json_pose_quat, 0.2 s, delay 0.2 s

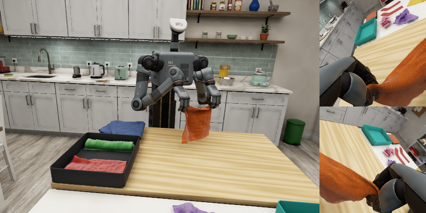R 389 -101 1042, -9 0 -100, 100 1 -9, 0, tips 17 41 122, 24 57 124, 6 55 124, -13 52 121. L 391 108 1040, -8 2 -100, -100 1 8, 2, tips 17 -41 122, 25 -59 124, 6 -59 125, -13 -54 121. Base. Camera 1382 -715 1388, -87 40 -28, 41 91 3
{"right": {"position": [0.389, -0.101, 1.042], "rotation": [0.033, -0.703, -0.710, 0.032], "gripper": 0.000, "thumb": [0.017, 0.041, 0.122], "index": [0.024, 0.057, 0.124], "middle": [0.006, 0.055, 0.124], "ring": [-0.013, 0.052, 0.121]}, "left": {"position": [0.391, 0.108, 1.040], "rotation": [0.022, 0.704, -0.709, -0.033], "gripper": 0.002, "thumb": [0.017, -0.041, 0.122], "index": [0.025, -0.059, 0.124], "middle": [0.006, -0.059, 0.125], "ring": [-0.013, -0.054, 0.121]}, "base": [0.000, 0.000, 0.000]}

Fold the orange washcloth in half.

{"right": {"thumb": [0.019, 0.055, 0.117], "index": [0.023, 0.047, 0.120], "middle": [0.006, 0.052, 0.123]}, "left": {"gripper": 0.000, "thumb": [0.019, -0.053, 0.118], "index": [0.024, -0.050, 0.121], "middle": [0.006, -0.054, 0.123]}}
